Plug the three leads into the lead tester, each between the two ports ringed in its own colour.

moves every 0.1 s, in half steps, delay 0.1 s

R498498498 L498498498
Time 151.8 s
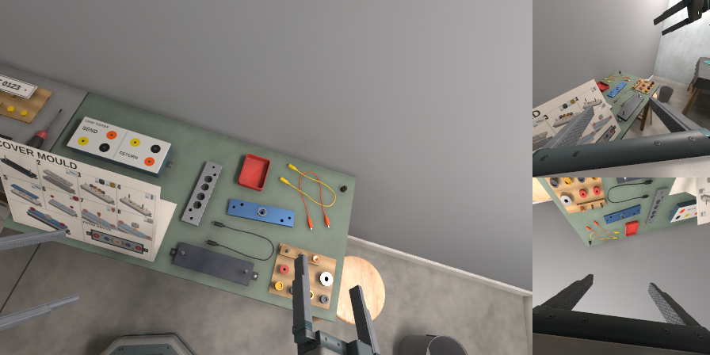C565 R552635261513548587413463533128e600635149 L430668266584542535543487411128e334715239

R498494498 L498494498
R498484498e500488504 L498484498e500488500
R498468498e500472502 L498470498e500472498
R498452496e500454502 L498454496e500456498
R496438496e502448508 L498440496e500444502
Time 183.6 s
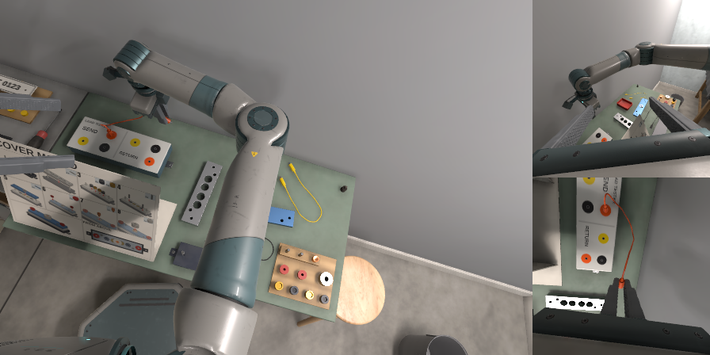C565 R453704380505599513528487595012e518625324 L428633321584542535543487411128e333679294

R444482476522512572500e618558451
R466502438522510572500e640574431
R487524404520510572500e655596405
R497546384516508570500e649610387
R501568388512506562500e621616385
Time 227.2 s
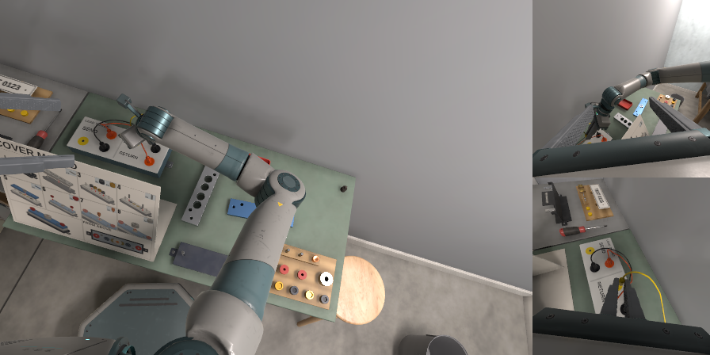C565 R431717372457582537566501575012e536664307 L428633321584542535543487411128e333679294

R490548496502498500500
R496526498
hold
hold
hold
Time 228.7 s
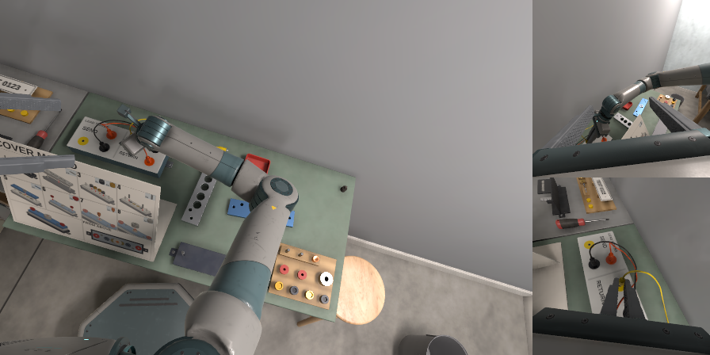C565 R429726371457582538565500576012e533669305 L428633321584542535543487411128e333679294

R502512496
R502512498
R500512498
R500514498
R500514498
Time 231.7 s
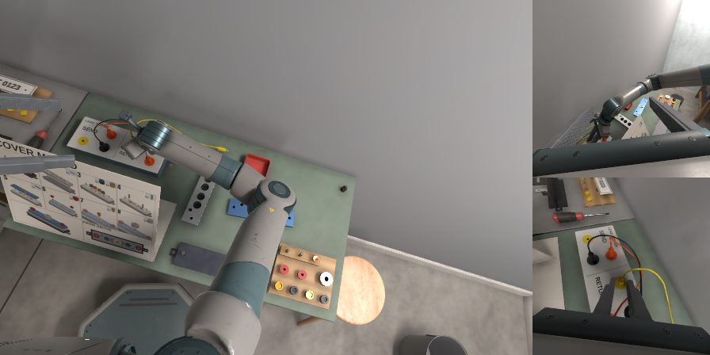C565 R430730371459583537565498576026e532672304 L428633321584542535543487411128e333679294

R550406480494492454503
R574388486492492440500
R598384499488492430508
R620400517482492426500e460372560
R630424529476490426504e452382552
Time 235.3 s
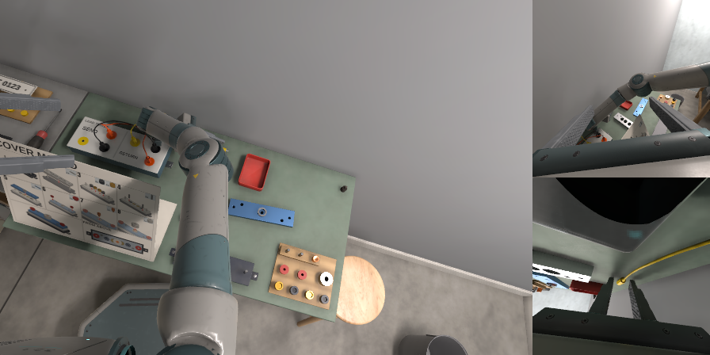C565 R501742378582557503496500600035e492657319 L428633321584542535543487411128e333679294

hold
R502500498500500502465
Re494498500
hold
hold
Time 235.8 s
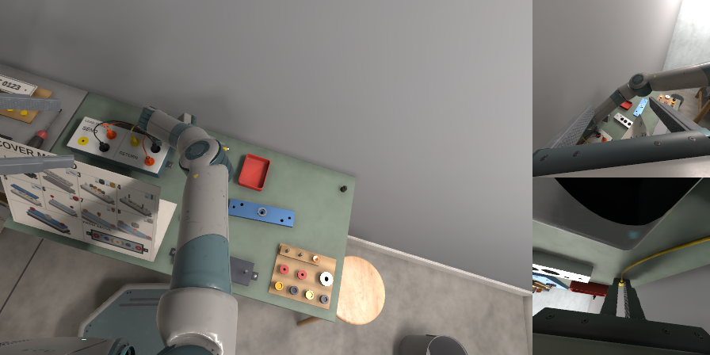C565 R501742378581558503496500600013e492657320 L428633321584542535543487411128e333679294

hold
hold
R496484496500498502500
R488464496502496506500
R472434498502496514500
R454410500502494520500
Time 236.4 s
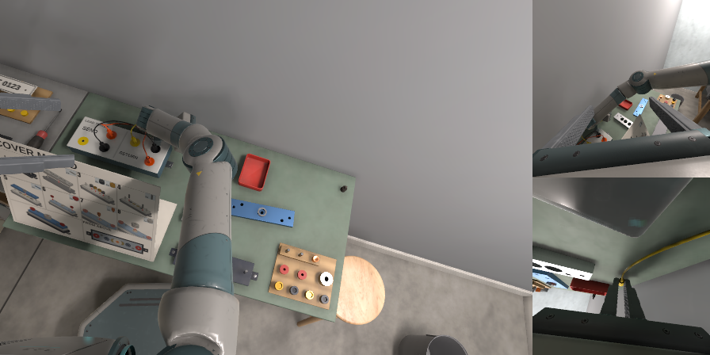C565 R500739378580559505494499600013e494654320 L428633322584542535543487411128e333679294

R432394502500492528500e542412522
R410386502498490534500e536406518
R390388507498490542500e522412516
R376396509496490548500e508426514
R362410513494490552500e492442510
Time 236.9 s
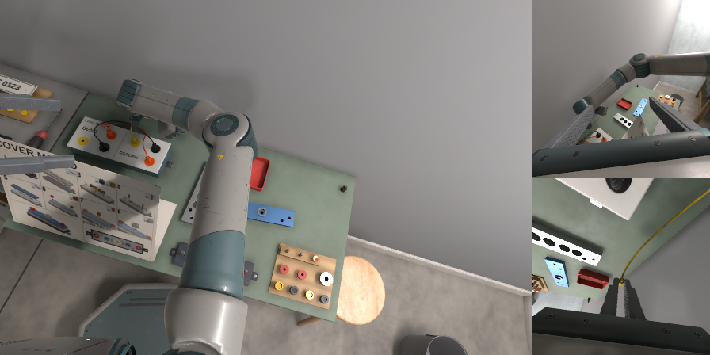C565 R483718379564576510488497599013e504636325 L428633321584542535543487411128e333679294

R352424515494488554500e482458508
R342438517494488556500e470472506
R336450517494488560500
R330458519492490562500
R328466519492490564500
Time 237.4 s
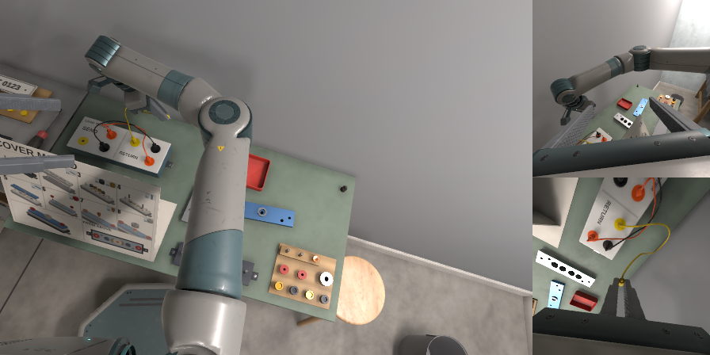C565 R451704382529595509481497598013e501627326 L428633321584542535543487411128e333679294

R326474515494492564500
R324478509494492566500e450526498
R324486497494496570500
R328496485492502572500
R346524459488510572500
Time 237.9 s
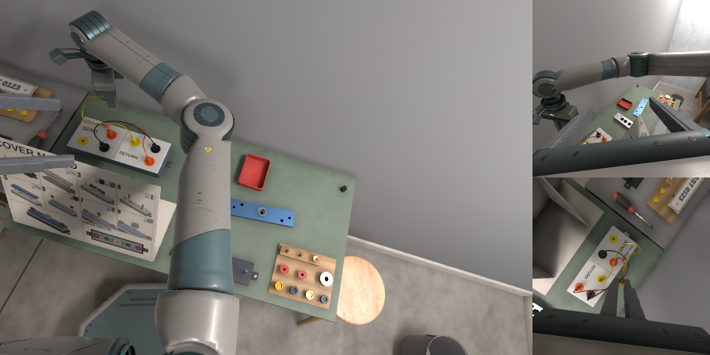C565 R414699384482598503478493597013e491631326 L428633321584542535543487411128e333679294

R370548439484518568500
R406578429484520554500e530618470
R440596434484518540500e528610466
R468600448488514524500
R484592460492510512500
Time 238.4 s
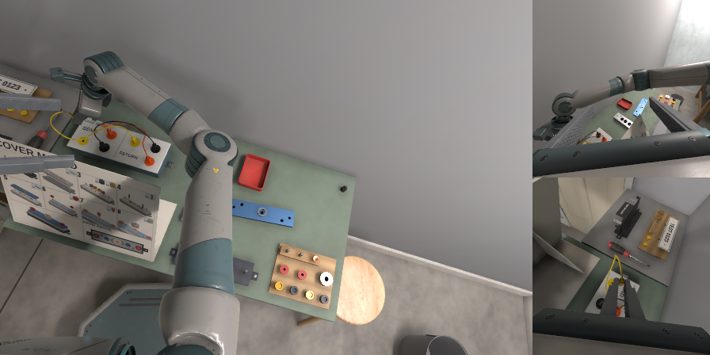C565 R391712373445584497492498600013e494651322 L428633321584542535543487411128e333679294

R494572474
R498552482
R500528490500502500500
hold
hold
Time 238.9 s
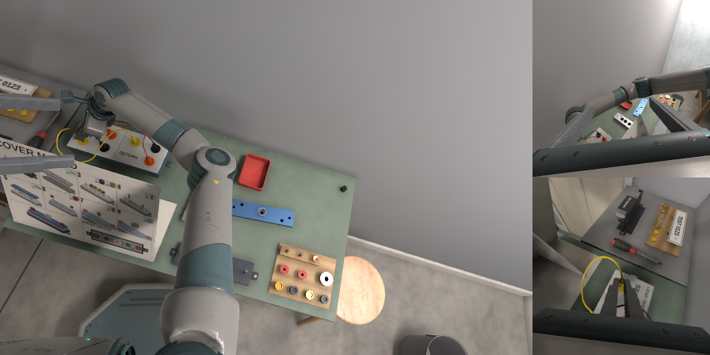C565 R389725369442582497495500600013e495662318 L428633321584542535543487411128e333679294

hold
hold
hold
R504498498
hold
hold
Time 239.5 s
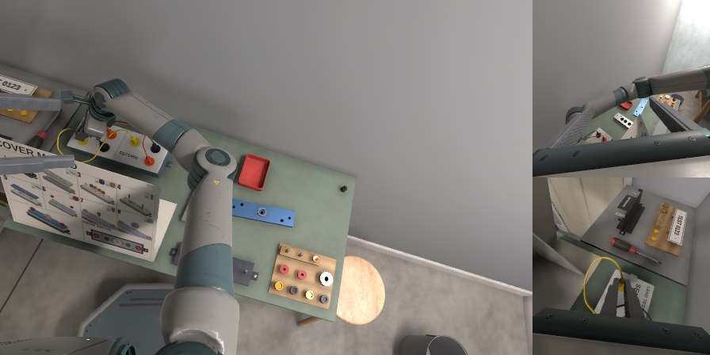C565 R390725369442582498496500600013e495662317 L428633321584542535543487411128e333679294

hold
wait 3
R500502498
R500508498
R500512496
R500512496
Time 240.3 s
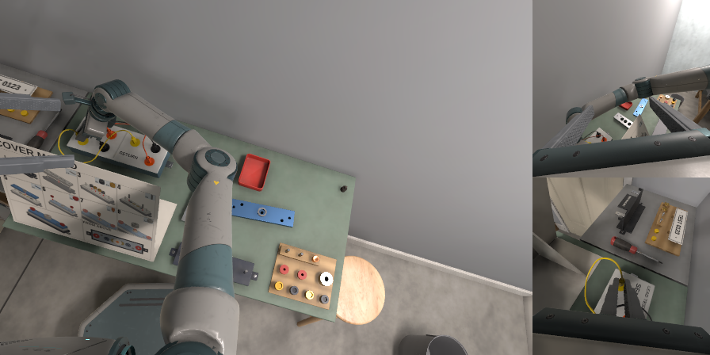C565 R390726369442582497496500600013e495662317 L428633321584542535543487411128e333679294

R502512498
R502512498
R502514498
R502514498
R502518498
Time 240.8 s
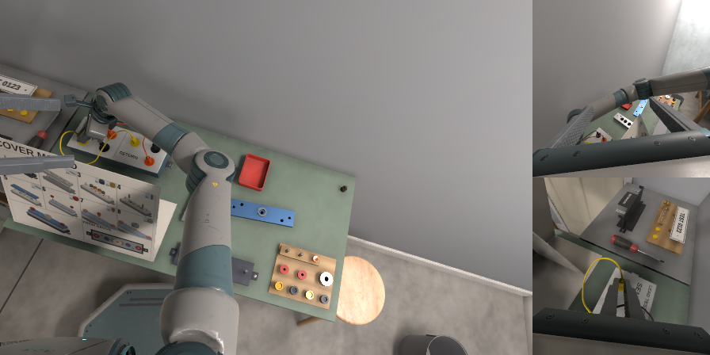C565 R390729369442581497496500600013e494664317 L428633321584542535543487411128e333679294

R502520498
R502524498
R502526498
R502530496
R502530496
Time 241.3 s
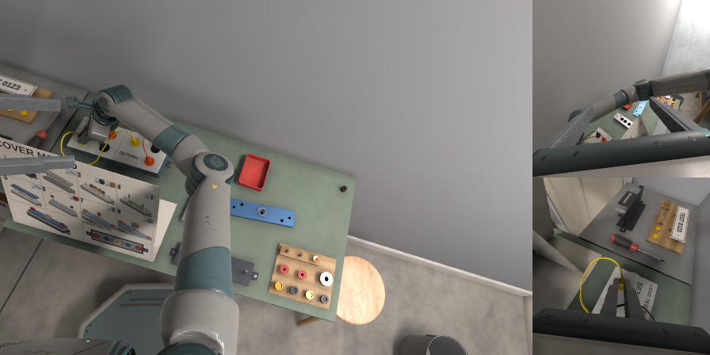C565 R390730369441581497495500600013e494665316 L428633321584542535543487411128e333679294

R502532496
R502538496
R500500498500500498500
hold
hold
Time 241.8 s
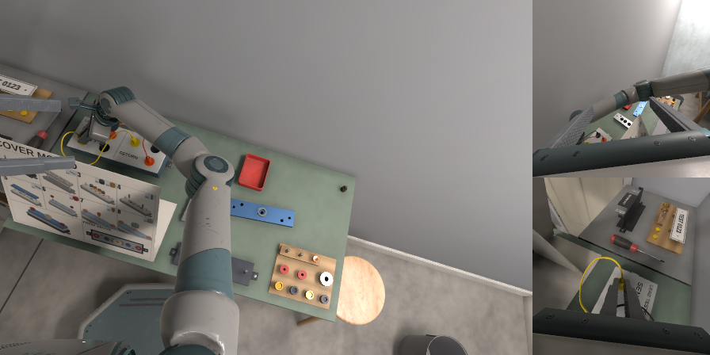C565 R390730369440580498496500600013e494666315 L428633321584542535543487411128e333680294

R500500498500500496500
hold
hold
R502500496500500498513
hold
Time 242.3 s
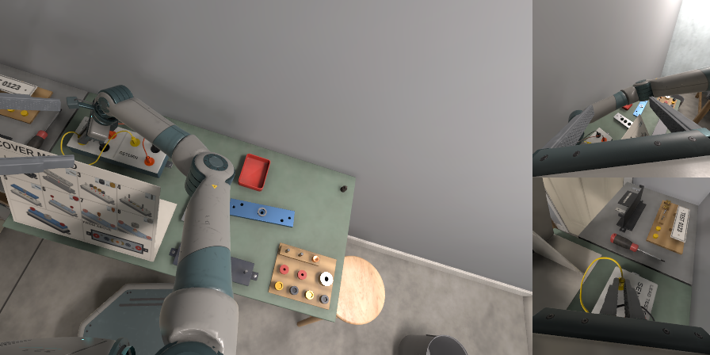C565 R390730369441581497495500600014e494666316 L428633321584542535543487411128e333679294

R502498496500500498500
hold
hold
hold
R504492498
R510478498500496500500
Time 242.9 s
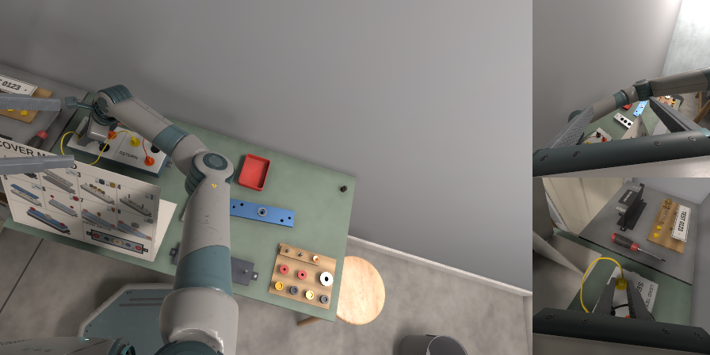C565 R390730369442582497495500600026e494665316 L428633321584542535543487411128e333679294

R520458498500494500504
R532430496500488500500
R542406492500484498505
R548382486500480498500e542438522
R552368474500476498505e548432522
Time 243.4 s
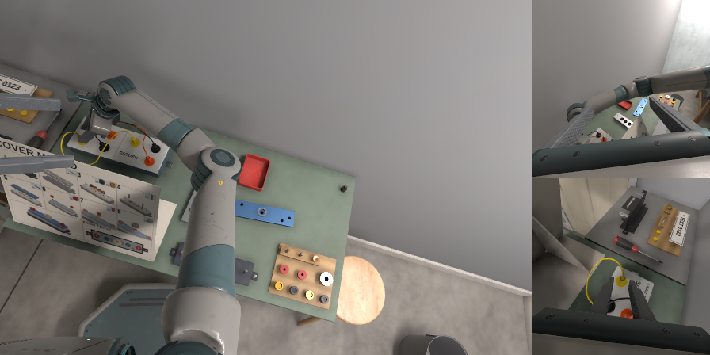C565 R394721369443582494490500599035e498661318 L428633321584542535543487411128e333679294

R554366454500472500500e554436518
R556378434498470500503e558448510
R560402416498472500500e568464500
R560428410498476502500e570476494
R556450414498482502500e568490488
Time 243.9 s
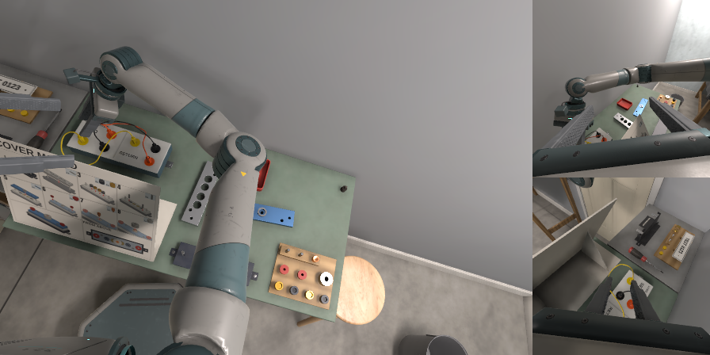C565 R405696359445582484472500596043e511649321 L428633321584542535543487411128e333679294

R548466426498486502500
R536478444498490500500
R524488462498492500503
R512494478
hold
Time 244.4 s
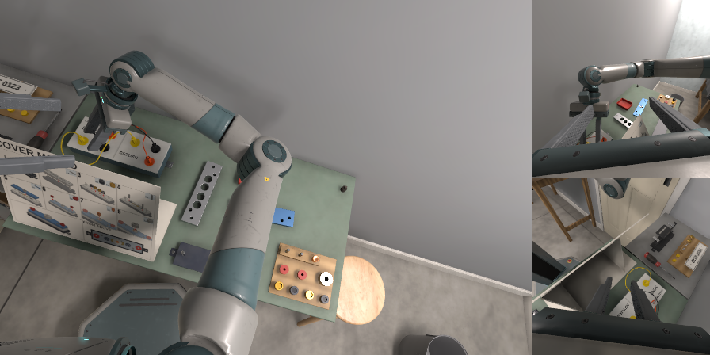C565 R415688346446582479463500593045e524647319 L428633321584542535543487411128e333679294

hold
hold
hold
hold
hold
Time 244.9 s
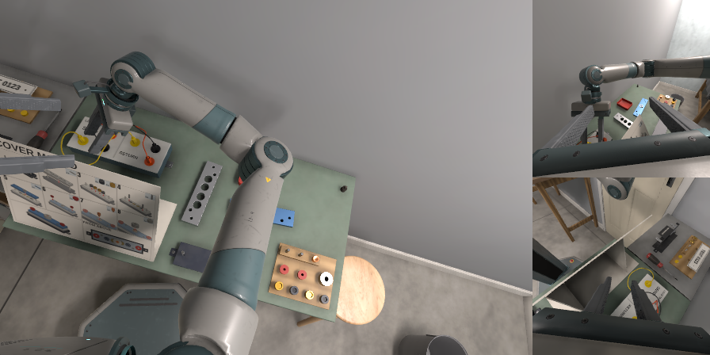C565 R415688345447582478462500592046e524647318 L428633321584542535543487411128e333679294

hold
hold
R500498498
hold
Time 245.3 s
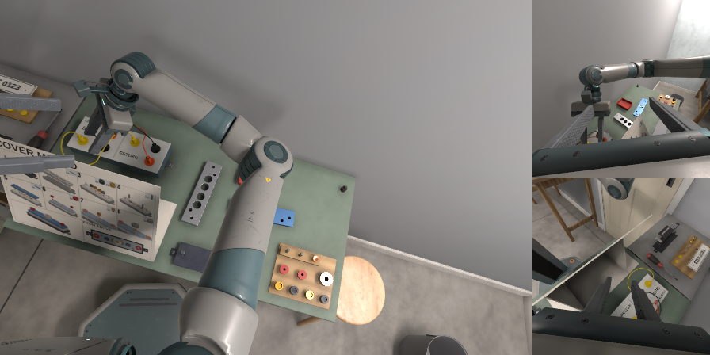C565 R415688345447582478462500592046e524647318 L428633321584542535543487411128e333679294

hold
hold
hold
hold
hold
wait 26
done
